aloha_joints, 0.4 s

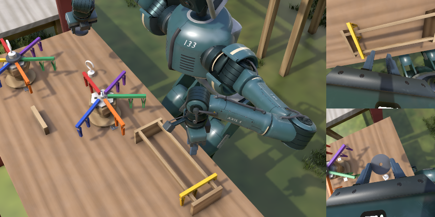R joints 143 57 -126 120 -78 115 -30, 346 -360 977, -9 -51 -85, -98 17 0, 52. L joints 126 82 -102 126 108 -105 20, 318 340 938, 0 -1 -100, -44 -90 1, 32. Torso joints 250. Base. Camera 809 874 1892, -39 -55 -74, -82 57 1
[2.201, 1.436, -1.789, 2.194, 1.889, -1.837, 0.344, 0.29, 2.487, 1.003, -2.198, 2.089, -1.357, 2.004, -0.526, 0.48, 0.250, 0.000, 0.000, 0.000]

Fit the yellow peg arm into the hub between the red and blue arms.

[2.121, 1.671, -1.808, 2.136, 1.698, -1.856, 0.462, 0.29, 2.487, 1.003, -2.199, 2.089, -1.357, 2.004, -0.526, 0.39, 0.250, 0.000, 0.000, 0.000]
